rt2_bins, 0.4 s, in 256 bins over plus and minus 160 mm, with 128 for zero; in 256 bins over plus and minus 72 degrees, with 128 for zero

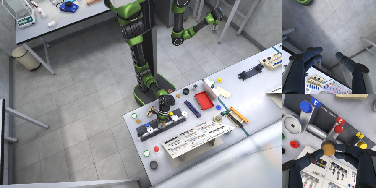R 532 -394 106, 8 -2 -100, -35 93 -5, 23, tips 0 -20 129, 12 20 131, -12 20 131. L 252 552 207, 9 18 -98, -51 86 11, 34, tips 0 26 145, 12 -25 146, -12 -25 146. Base. Camera 771 -664 1218, -42 25 -87, 66 75 -10

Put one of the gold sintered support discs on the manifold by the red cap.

0 128 128 120 128 128 128 238 128 127 129 128 128 127 128 127 127 128 128 128 128 128 128 186 128 128 128 128 128 128 128 128 128 128 128 128
